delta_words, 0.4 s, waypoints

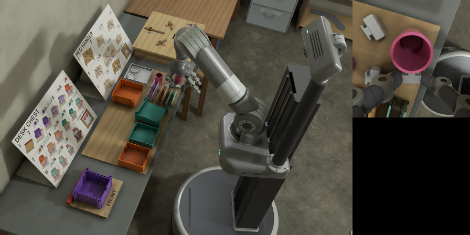R 159 1577 1514, 0 100 0, 100 0 -8, 25, tips 0 -25 175, 30 110 169, 0 23 178, -30 108 170. Base. Camera 1608, 7 77 63, 100 -9 0

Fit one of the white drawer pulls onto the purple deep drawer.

R left 5 up 25 near 5 tipaway 0 close 15t500508497i500499501m500482494r500501499 B500500500
